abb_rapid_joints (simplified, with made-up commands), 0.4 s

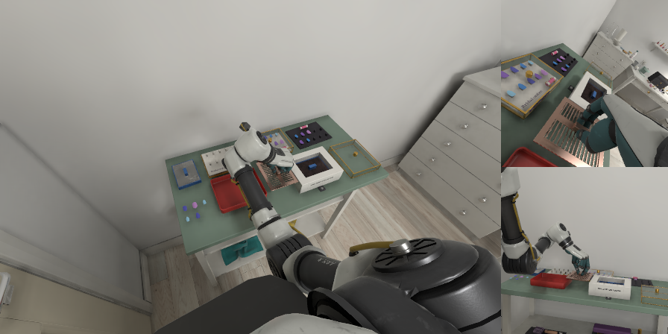R joints 22 2 83 -39 -100 86, 473 -357 77, 6 -4 -100, -6 -100 4, 5, tips 15 37 123, 24 57 126, 6 56 125, -11 42 56, -22 42 51. Torso joints 393. Base. Camera 68 -39 691, 57 -30 -77, -45 -89 0
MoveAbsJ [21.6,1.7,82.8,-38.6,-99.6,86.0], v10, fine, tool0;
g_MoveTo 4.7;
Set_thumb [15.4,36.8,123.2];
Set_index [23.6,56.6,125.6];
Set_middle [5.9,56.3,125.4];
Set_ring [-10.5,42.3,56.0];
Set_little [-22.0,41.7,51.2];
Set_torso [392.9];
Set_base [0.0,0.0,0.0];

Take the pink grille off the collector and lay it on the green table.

MoveAbsJ [19.9,1.4,76.3,-38.8,-93.2,91.6], v150, fine, tool0;
g_MoveTo 0.0;
Set_thumb [24.4,87.8,84.2];
Set_index [17.0,25.6,107.1];
Set_middle [4.0,26.7,105.0];
Set_ring [-10.5,43.2,56.0];
Set_little [-21.4,41.3,51.6];
